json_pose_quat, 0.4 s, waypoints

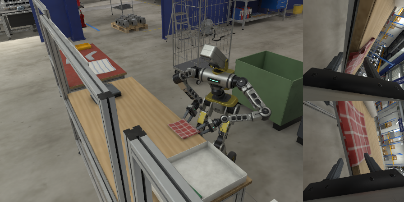R 408 -81 805, 89 -1 -45, 44 -19 88, 64. L 479 89 804, 62 -64 -45, 44 -19 88, 63. Base. Camera 1815 791 1977, -64 -57 -51, -63 77 -6
{"right": {"position": [0.408, -0.081, 0.805], "rotation": [0.338, 0.658, 0.540, 0.401], "gripper": 0.064}, "left": {"position": [0.479, 0.089, 0.804], "rotation": [0.500, 0.756, 0.394, 0.153], "gripper": 0.063}, "base": [0.000, 0.000, 0.000]}

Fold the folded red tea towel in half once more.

{"right": {"position": [0.429, -0.091, 0.803], "rotation": [0.365, 0.640, 0.535, 0.415], "gripper": 0.047}, "left": {"position": [0.501, 0.079, 0.802], "rotation": [0.523, 0.744, 0.379, 0.172], "gripper": 0.047}}
